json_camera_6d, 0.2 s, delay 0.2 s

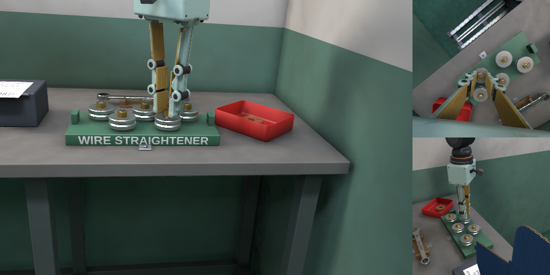R -76 -70 768, -7 92 37, -81 -27 52, 27. Camera 307, 7 -92 -37
{"arm": {"position": [-0.076, -0.070, 0.768], "rotation": [-0.580, 0.267, -0.769, -0.811, -0.271, 0.518], "gripper": 0.027}}

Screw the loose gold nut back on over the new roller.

{"arm": {"position": [-0.076, -0.070, 0.768], "rotation": [0.067, 0.379, -0.923, -0.995, -0.041, -0.088], "gripper": 0.027}}
